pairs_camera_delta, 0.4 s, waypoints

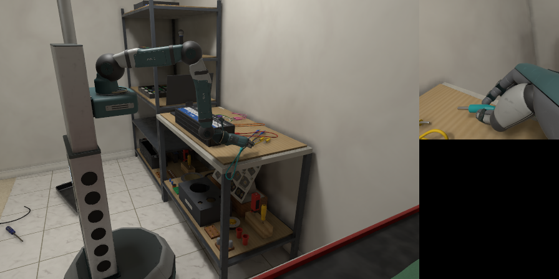R 200 25 1364, 61 26 75, 72 20 -66, 1, tips 16 36 123, 17 59 125, 7 45 63. Base. Camera 1339, 0 -94 -35

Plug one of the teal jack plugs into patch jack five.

position x=-22 y=-53 z=-32 rotation rx=-9.4 ry=-3.3 rz=+0.3 grip=-1 thumb thumb_x=+2 thumb_y=+13 thumb_z=-4 index index_x=+2 index_y=-15 index_z=-6 middle middle_x=+0 middle_y=+0 middle_z=-1 | base forward=+0 left=+0 turn_left=+0.0
